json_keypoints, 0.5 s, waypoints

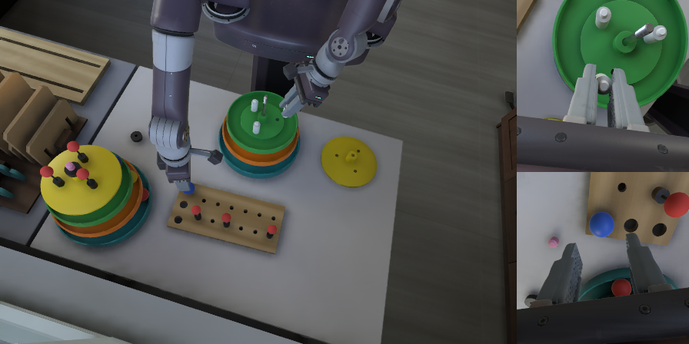R 511 -209 109, -1 0 -100, 97 25 -1, 48. L 314 20 205, 14 -40 -91, -94 -33 0, 17. Base. Camera 837 -24 887, -44 0 -90, -16 98 8
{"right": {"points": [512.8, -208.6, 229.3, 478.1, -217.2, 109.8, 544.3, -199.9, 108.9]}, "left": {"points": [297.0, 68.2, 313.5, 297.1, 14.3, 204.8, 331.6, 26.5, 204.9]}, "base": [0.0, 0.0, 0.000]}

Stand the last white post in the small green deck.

{"right": {"points": [512.6, -208.8, 229.3, 478.1, -217.0, 109.7, 544.4, -200.1, 109.0]}, "left": {"points": [280.2, 51.5, 277.5, 283.0, -1.5, 168.9, 310.7, 8.3, 168.8]}, "base": [0.2, -0.2, 0.000]}
